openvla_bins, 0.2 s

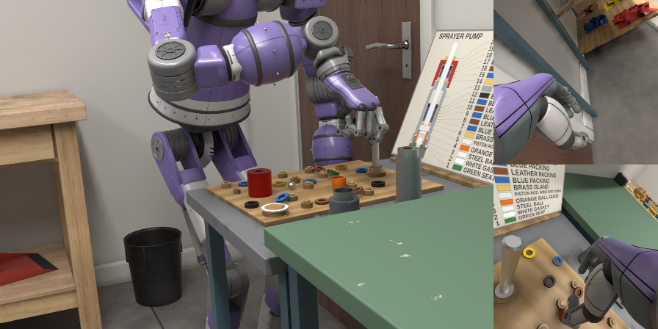R 219 -40 1252, 0 96 27, 62 21 -75, 25, tips 16 19 106, 16 75 108, 6 44 74, -10 40 66. L 318 271 1807, 7 97 22, -61 -13 78, 34, tips 15 -22 124, 21 -72 125, 4 -71 126, -12 -72 122. Base. Camera 1121, -7 -97 -22

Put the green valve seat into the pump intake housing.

119 131 152 131 140 134 50 128 130 128 128 125 127 128 128 127 128 128 128 128 128 128 128 128 128 91 128 128 128 128 128 128 128 128 128 128 128 128 128 128 128
